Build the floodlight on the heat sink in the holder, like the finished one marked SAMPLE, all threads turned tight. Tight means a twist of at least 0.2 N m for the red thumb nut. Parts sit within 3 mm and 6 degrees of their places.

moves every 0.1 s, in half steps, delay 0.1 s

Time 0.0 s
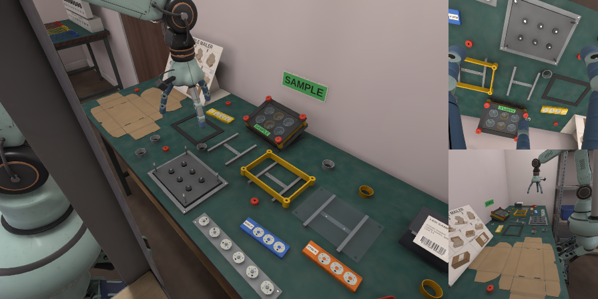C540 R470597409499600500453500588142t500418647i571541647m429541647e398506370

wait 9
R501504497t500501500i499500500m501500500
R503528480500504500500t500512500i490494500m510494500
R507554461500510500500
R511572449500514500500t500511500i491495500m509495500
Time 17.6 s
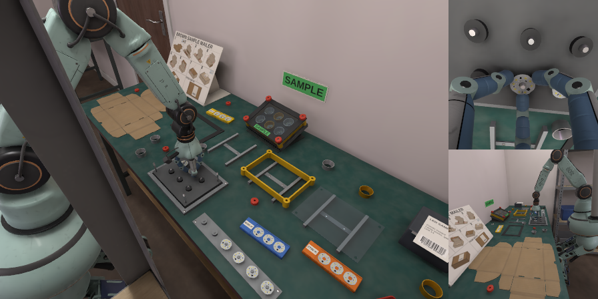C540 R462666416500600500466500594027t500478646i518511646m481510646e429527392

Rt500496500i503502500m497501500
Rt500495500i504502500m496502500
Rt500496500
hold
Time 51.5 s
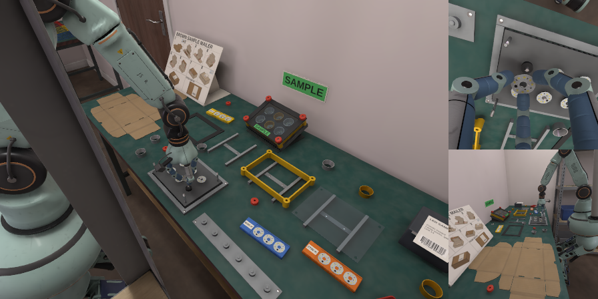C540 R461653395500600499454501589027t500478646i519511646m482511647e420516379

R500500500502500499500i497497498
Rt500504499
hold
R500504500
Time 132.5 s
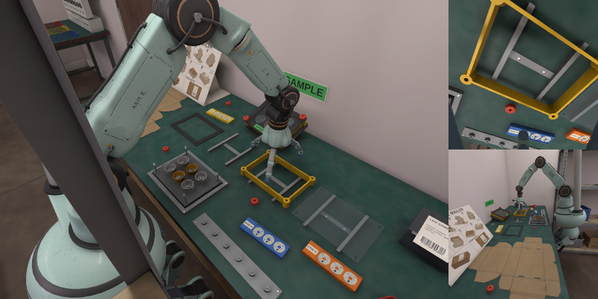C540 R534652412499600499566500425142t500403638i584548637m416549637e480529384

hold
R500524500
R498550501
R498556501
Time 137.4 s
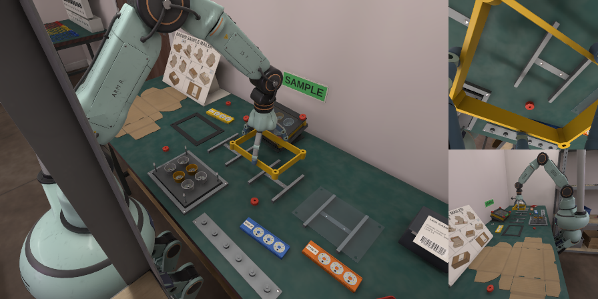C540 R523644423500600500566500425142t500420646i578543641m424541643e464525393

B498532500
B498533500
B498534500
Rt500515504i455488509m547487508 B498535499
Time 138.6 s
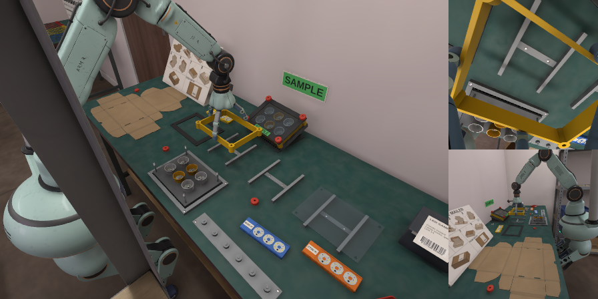C540 R490644456500600500566500425142t500420646i578543641m424542643e431525426

B498538500
Rt501512503i454489508 B498538499
B498536499
Rm548488507 B498535500
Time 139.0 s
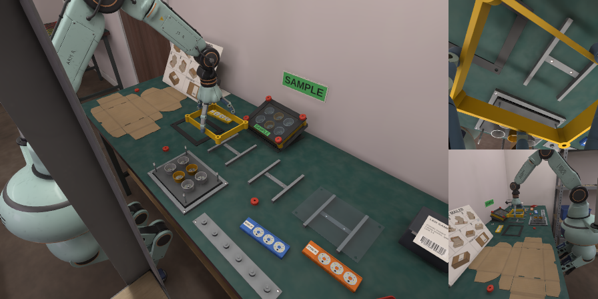C540 R478644468500600500566500425142t500420646i578543641m424542643e419525438

Rt501511503i453490508 B498533500
Rt501511503m549488507 B498532500
Rt501511503 B498530500
Rt501510503 B498529499
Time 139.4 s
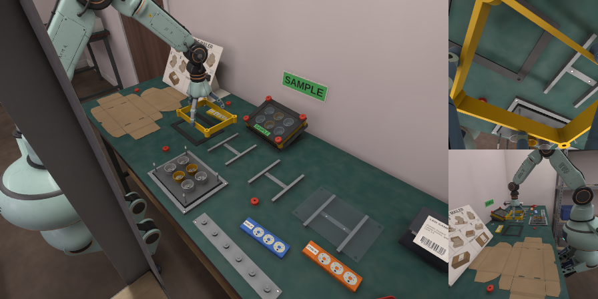C540 R466644480500600500566500425142t500420646i578543641m424542643e406525451

Rt501510503 B498527499
B498524500
B499521500
Ri453491508m550489507 B499518500
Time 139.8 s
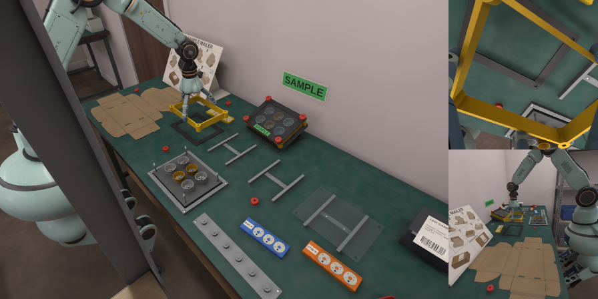C540 R459644487500600500566500424142t500419646i578543641m424542643e400525457

Rt501509502i452491508 B499516500
Rt501509502 B499514500
Rt501509502 B499511500
B499508500
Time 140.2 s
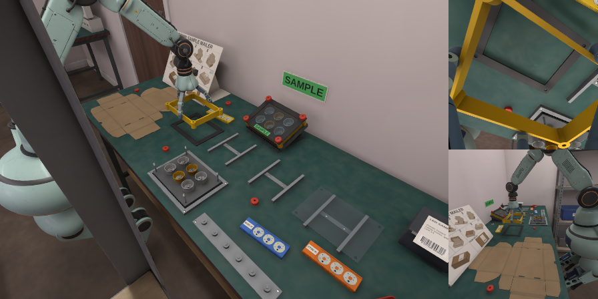C540 R454644492500600500566500424142t500419645i578543641m424542643e395525462

Rt501509503 B500505500
Rt501509503
Rt501509503
Rt501509502
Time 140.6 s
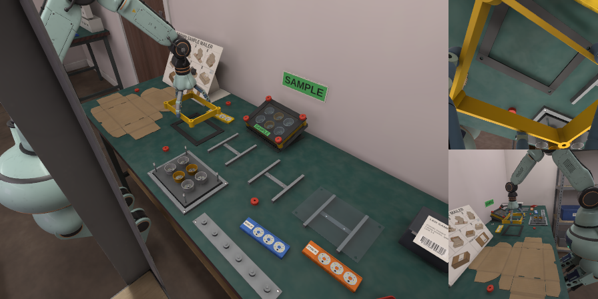C540 R452644494500600500566500424142t500419645i578543641m424542643e393525464

Rt501509502
Rt501509502
Rt501509503
Rt501509503
Rt501508503
Rt501509502
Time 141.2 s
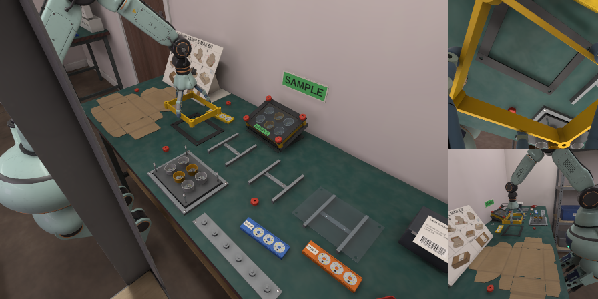C540 R452644494500600500566500424142t500419645i578543641m424542643e393525464

Rt501509502
R499498498t501509502
R501500474t501508503
R500502442t501508503
R500504419t501508503
R501504406t501509502
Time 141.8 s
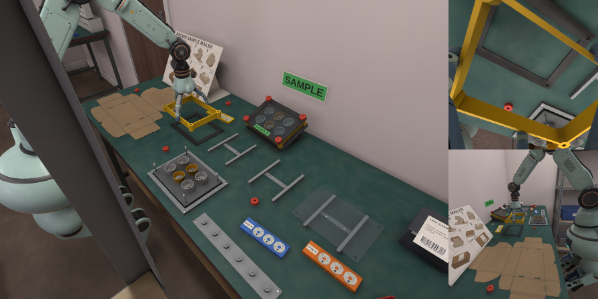C540 R452644486500600500566500425142t500419646i578543641m424542643e393524462

R501504401t501508502
R501504399t501508502
R500504397t501508502
R501504399496500500500t501508502
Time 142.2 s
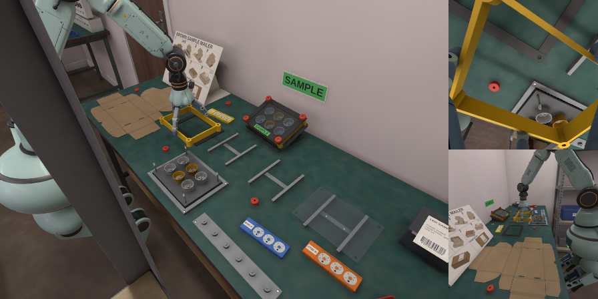C540 R453646461500600501566501425142t500419645i578543641m424542643e393521451

R501506399t501508502
R501506401t501508502
R501506401t501508503
R501504401t501508503
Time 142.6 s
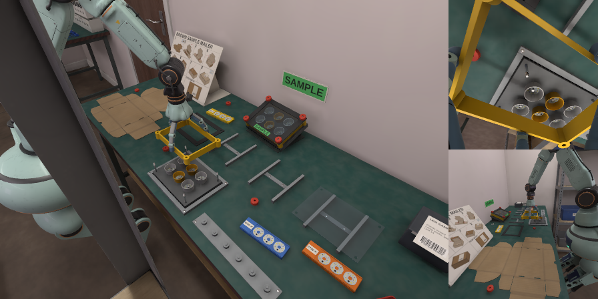C540 R453647442500600500566500425142t500419645i578543641m424542643e395520445

R501504399t501508503
R499506400t501508502
R500510419t501508502
R500514444t501508502
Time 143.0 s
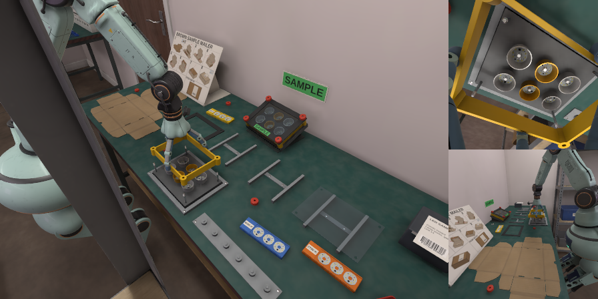C540 R453649421500600500566500425142t500419646i578543641m424542643e397521437

R501512470t501508502
Rt501508502
Rt501508502
Rt501508502
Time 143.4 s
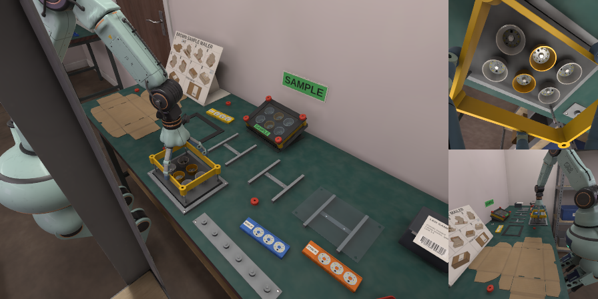C540 R453651415500600499566500425142t500419645i578543641m424542643e399523433

Rt501508502
Rt501508502
R498500501t501508502
R497502503t501508503
R498504505501500497500t501508503
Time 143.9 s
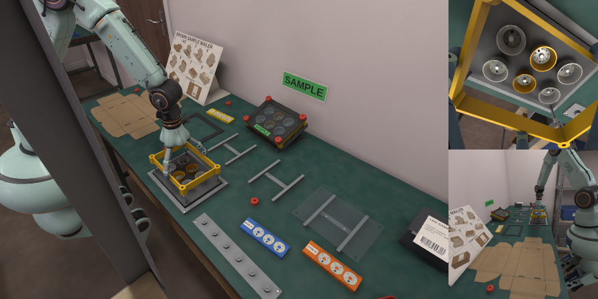C540 R453651415500600499566499425142t500419645i578543641m424542643e399523433

R498504507t501508503
R498504505t501508502
R497506503502500499500t501508502
R497506503t501508502i451491508
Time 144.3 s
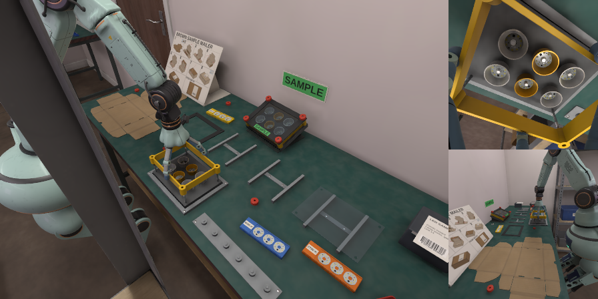C540 R452653417501600500566500425142t500419645i578543641m424542643e400523433

R498506501t501508502
R500508500t501508502
R500508500t501508502
R500506500t501508502
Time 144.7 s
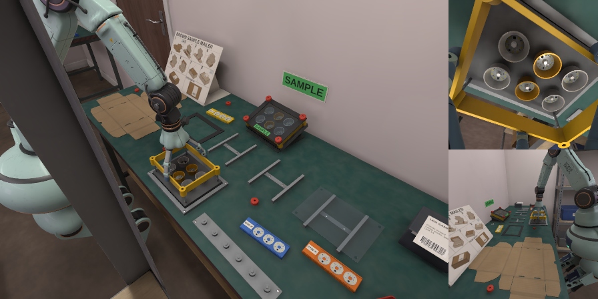C540 R452655417501600501566500424142t500419645i578543641m424542643e401524433

Rt501508502
Rt501508502
Rt501508502
Rt501508502
R498504501t501508503
R498518501t501508503
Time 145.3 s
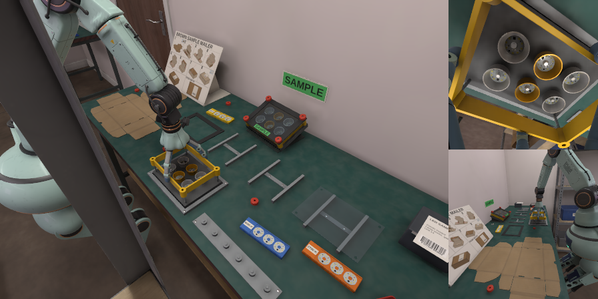C540 R452656417501600501566500424142t500419645i578543641m424542643e401524433

R500530500t501508503
R500534500t501507502
R500532500t501507502
R498524501t501507502
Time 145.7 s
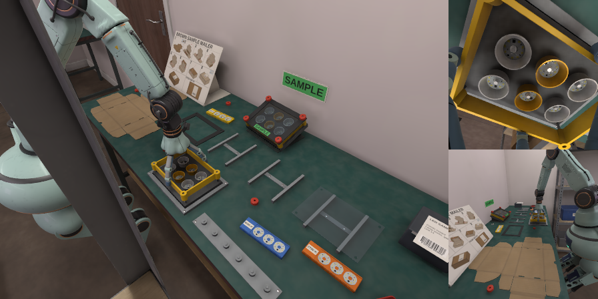C540 R452661417501600501566500425142t500419646i578543641m424542643e405527433

R498514501t501507502
Rt501507502m551488507
R500504500t501504501i471490509m529488508
Rt500501500i495499502m505499502
